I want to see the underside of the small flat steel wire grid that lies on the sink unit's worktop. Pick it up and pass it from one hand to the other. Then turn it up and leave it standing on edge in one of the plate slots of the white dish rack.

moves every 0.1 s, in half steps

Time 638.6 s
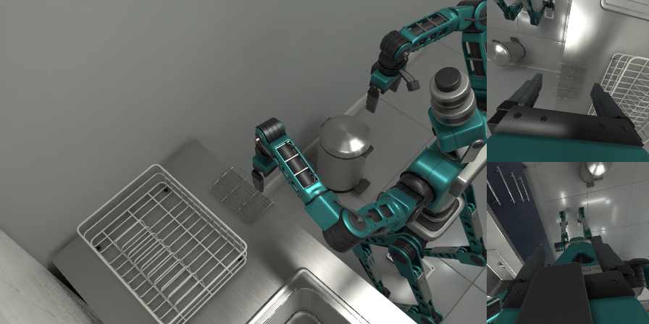C558 R581797485500600500571500571094e642756523 L499810430500600500429500429094e540774372

R500500500500500500460 L500500500500500500460
R496504499499500501460 L497502500500502500460
R487512496495500506460 L496508502500506500460
R474524493489502512460 L490516505500510500460
R463536487487502518460 L486524506500516500460
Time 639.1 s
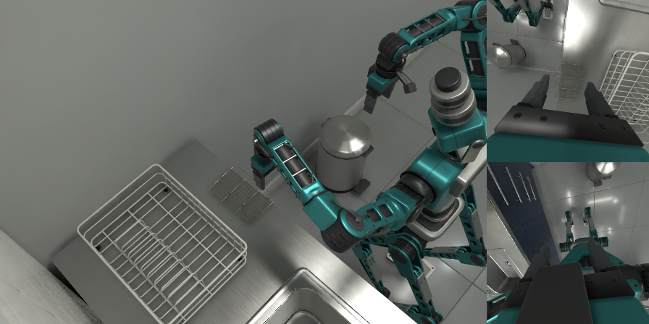C558 R578800484495600495571507570074e642757525 L497812431500600500426500432069e539775372

R453546486482502522460 L480530506500520500460
R446552482478504526500 L478534507500524500460
R443554482477504528500e494524533 L478536509500526500460
R443554482477502528500e491526530 L478536509500526500460
R441554481477502528500e488530530 L476536508500526500467
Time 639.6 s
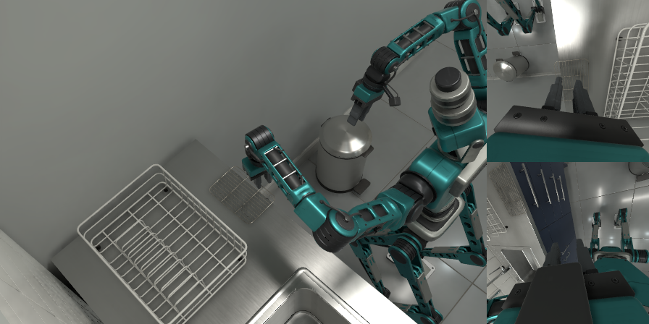C558 R563814479472593477568537564034e639764534 L492821433500600500413500451024e534779374

R440554483476504526500e486532527 L476536508500524500500
R441554484476504526500 L478536509501524501500
R444554484477502528500 L479536508501526501500
R443552482477502528500 L476536508500526500500
R443550482477504528500 L476536508500524500500
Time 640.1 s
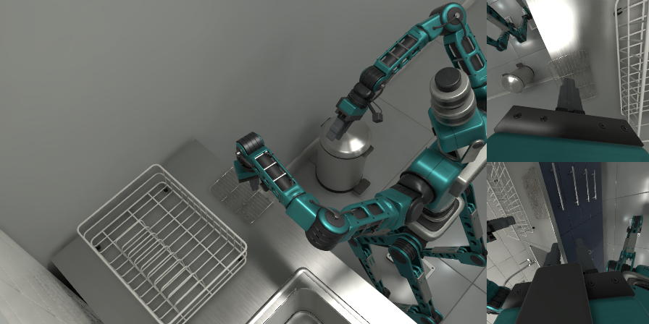C558 R545831474447573457554568548034e633773540 L484832435500600500403500476000e530782377

R441552484476504529500 L478536509500524500500
R444552484476504529500 L479534508500526500500
R444552484477504528500 L476536508500526500500
R444550484477502528500e445490438 L476536508500524500500
R446548485477502528500e437510442 L478536507500524500500
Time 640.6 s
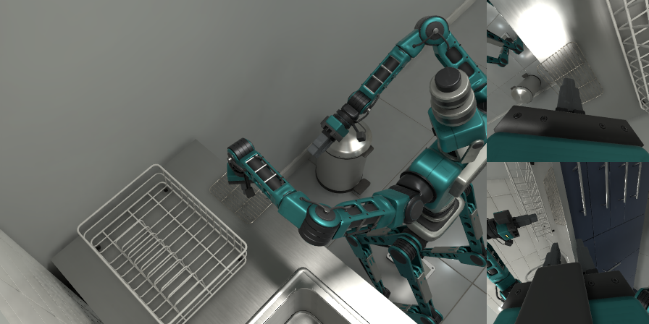C558 R530845469430545445534589529034e621777533 L478843438501600500400501500000e526785381

R444548489478504529500e436546466 L478536509501526501500
R444548489478504529500e442590501 L478536509501526501500
R444548487477504528500e453624524 L476536508500524500500
R444546487477504528500e466650531 L479532508500522500500
R446548488477504528500e477662519 L483528506500520500500
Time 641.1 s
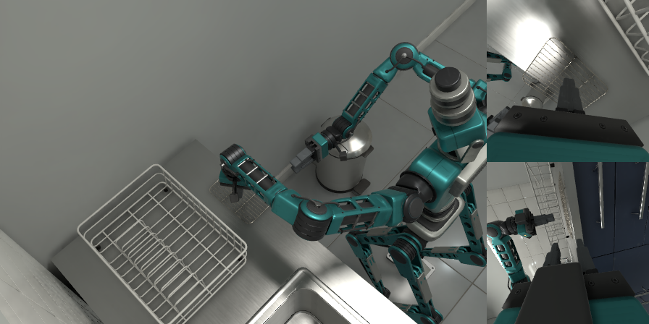C558 R514858465420512441509599507034e607804533 L472852440500600500403500524000e522789386

R452546491478504526500e486650498 L487520505500516500500e496504510
R456542492481504523500e486624476 L492512503500510500500e496504507
R466532493484502518500e489590468 L496506502
R477522495489502512500e495560473
R487512499495502506500e499534486
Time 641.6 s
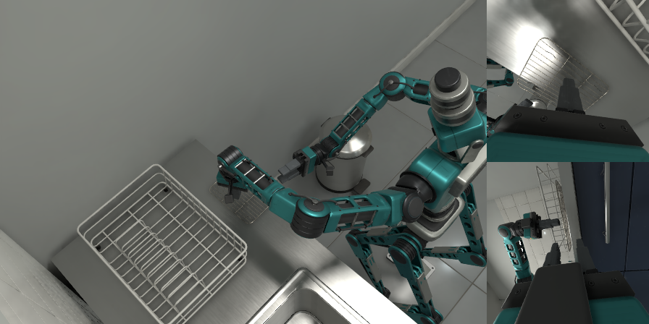C558 R505867463419489443492599492034e603835528 L470855441501600500405501530000e521790388

hold
hold
R500500500
hold
L500506500
L499512499
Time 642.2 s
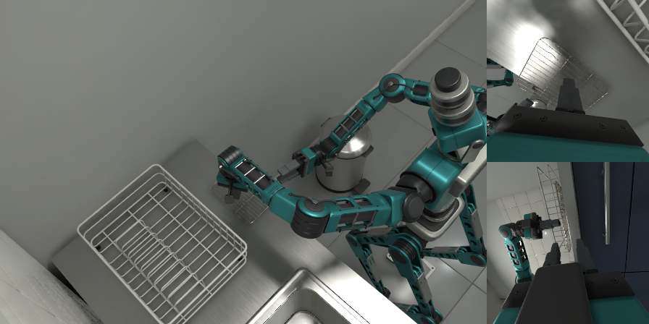C558 R505868463419489443492599492034e603836528 L470856440500600500405500530000e521790388

L500522497
L500532497
L499532499
L499526499
L500518500
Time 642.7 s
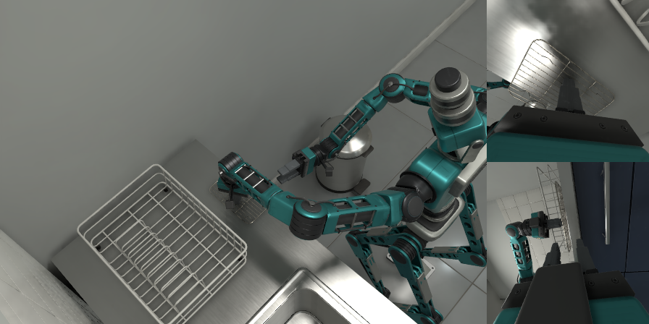C558 R505868463419489443492599492034e603836528 L470863440501600500405501530000e520793388

L500510500
hold
L500508500500500500500
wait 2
L503508500497500503500
R497500500 L507508501493500507500
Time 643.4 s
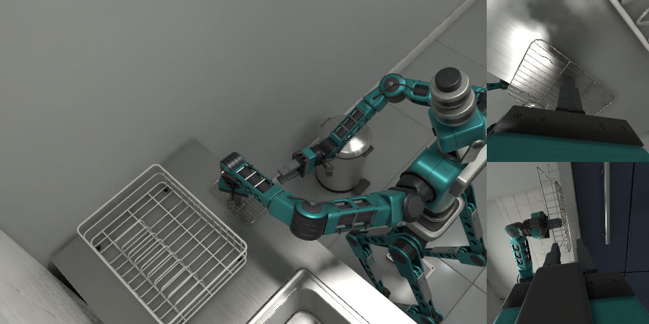C558 R505868463419489443492599492034e603836528 L470863440498600499405498530000e520792388

R496500499 L517508502490500507500
L526508505490500507500
R497502500 L531508504492500506500
R496502502e501510499 L533506506494500503500
R497502500499500501500e506516500 L526504505
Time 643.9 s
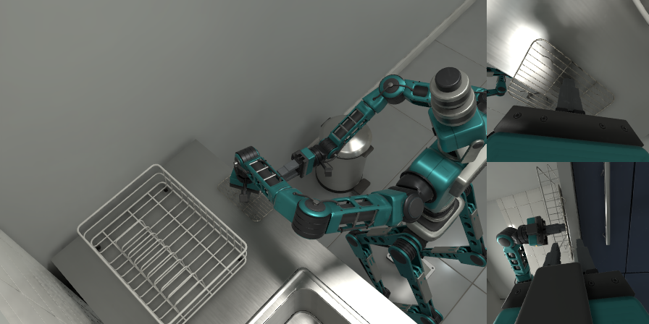C558 R504868463419488443492599492034e603837527 L477863442492599492405494530000e522789387

Re504512501 L517504502497500500500
L510504501
R497500500
hold
hold
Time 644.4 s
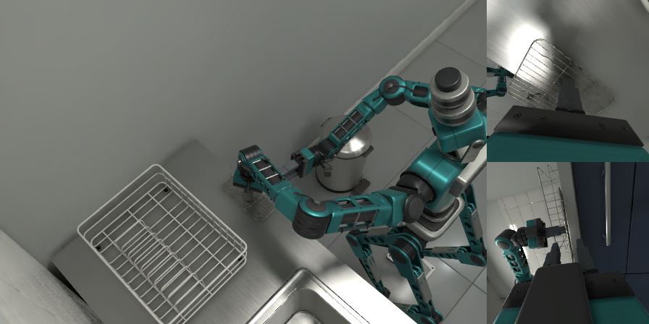C558 R504868463419488443491599491034e604839527 L479863442491599491405494530000e522789387

R494498495501500499500
R484496488500502497500
R472494483500502497500
R465494476501502496500
R462494473e481508458
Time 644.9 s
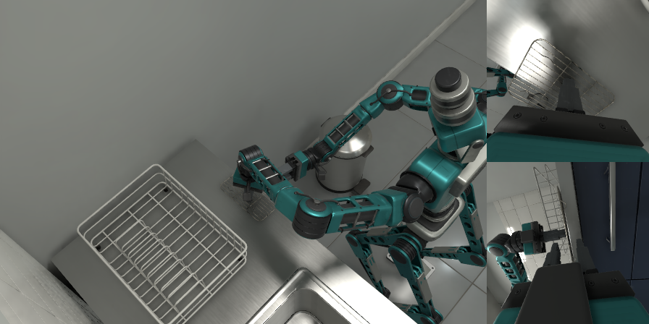C558 R497866458418490444494599492034e601838521 L479863442491599491405494530000e522789387

R465496476e486514457
R472498483e492510465
R483498489e492502476
R491498495
hold
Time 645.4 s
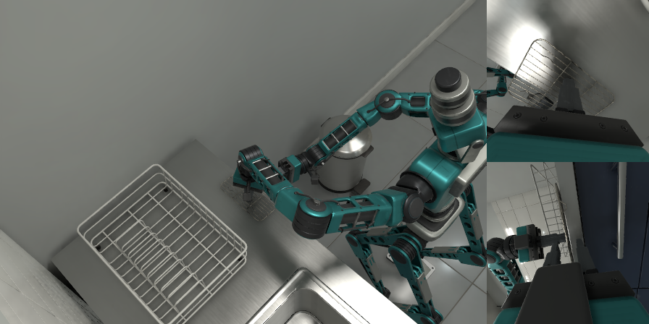C558 R492865455418490444494599492034e598840513 L479863442491599491405494530000e522789387

R499500501
R500502503500500500467
hold
hold
hold
hold
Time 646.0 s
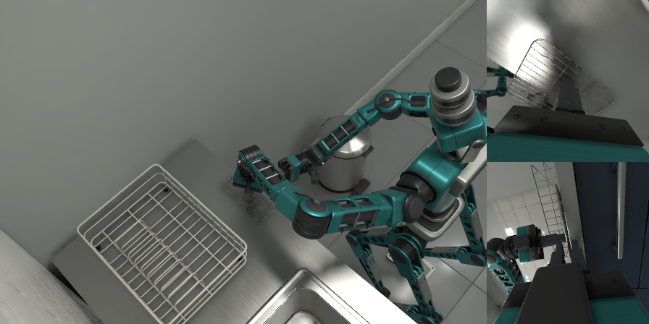C558 R492866455418490444494599492013e598840513 L479863442491599491405494530000e522789387

hold
hold
hold
hold
hold
hold
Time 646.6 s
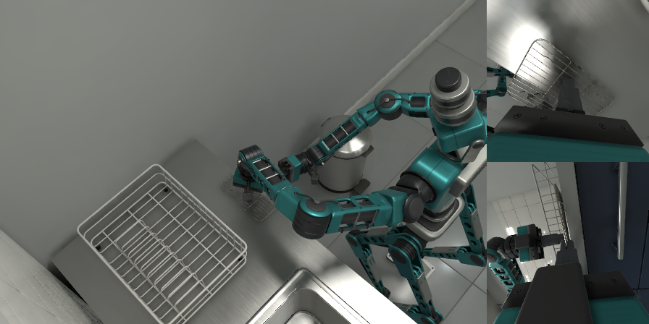C558 R492865455418489444493599492001e598840513 L479863442491599491405494530000e522789387

hold
R497504500
hold
hold
L500492500501502501500
R497500500 L499476501504506504534
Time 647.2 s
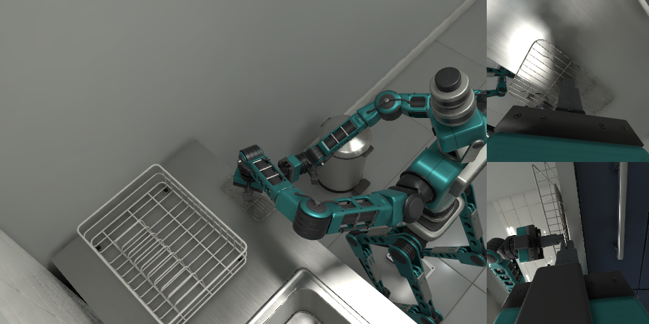C558 R492866455418489444492599491001e598840513 L479862442490599492405493531000e522789387

R501488501 L497452503509510508500
R505474507e510490528 L499434504512514511500
R511456521499498499500e509482541 L503428508513520515500
R518448533494496500500e515468552 L506430514515522516500
R522448553492494503500 L509440517516522518500
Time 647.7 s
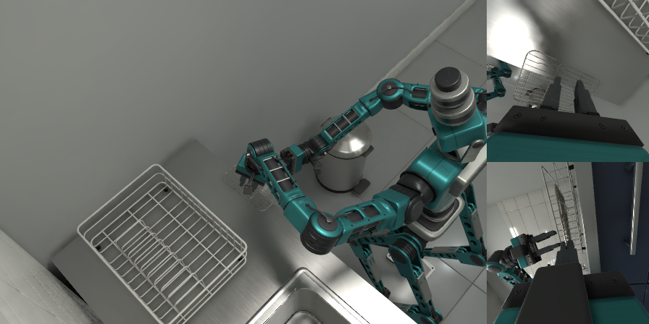C558 R495856461419488443494599489001e600836521 L480844444477597508414476545032e527788377

R527452568490490505500 L515450519518522519500
R529458581487488505500 L516454521519524518500
R530462588486488506500 L516454521519524518500
R530464591486488506500 L516454521518524519500
R532464589486488506500 L518454522518524519500
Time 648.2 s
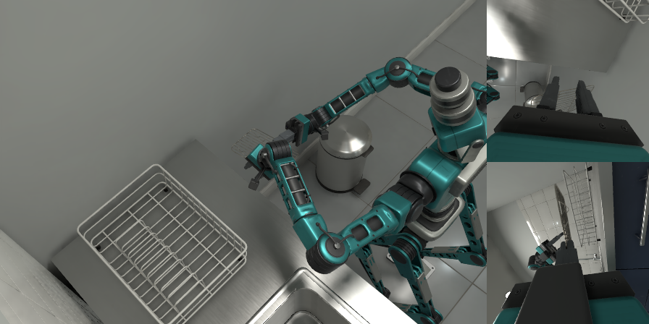C558 R503844485426477437490597476001e607826536 L485831450464588531432453556034e531795366

R532464589486488506500 L519454520519524518500
R529464589485488505500 L519456520519524518500
R527466582487488505500 L519462523518524519500
R524472571489490506500 L521470527518524519500
R518480552492492503500 L522480532519524518500
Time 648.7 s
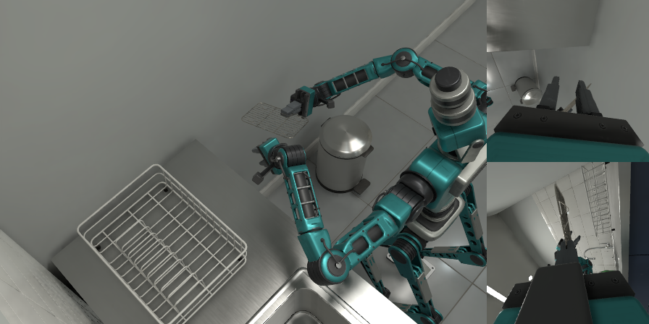C558 R510836506434467433489593465001e613823543 L490821456460575552454434560034e531806361

R510488531493496502500 L525490534519524518500
R503492514 L527498536518524519500
L530502538519524518500
L530504538519524518500
R500500500 L530504538518524519500
